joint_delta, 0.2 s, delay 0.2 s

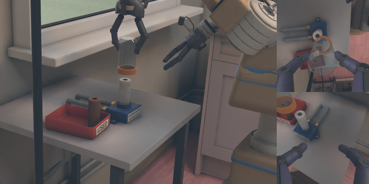R joints 117 5 -114 133 -61 -39 -85, 387 -39 166, 60 35 -72, 49 -87 -1, 66, tips 0 -41 146, 0 41 147. L joints 129 0 -124 75 -68 45 162, 441 118 236, -1 0 -100, -100 0 1, 46, tips 0 31 145, 0 -31 146. Torso joints 478. Base. Camera -257 1225 585, 48 -81 -35, -85 -53 6

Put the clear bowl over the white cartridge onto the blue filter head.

R515497489513502502519501t500499500i500500500 L460438495389471512453485t500455476i500560460 B500500500
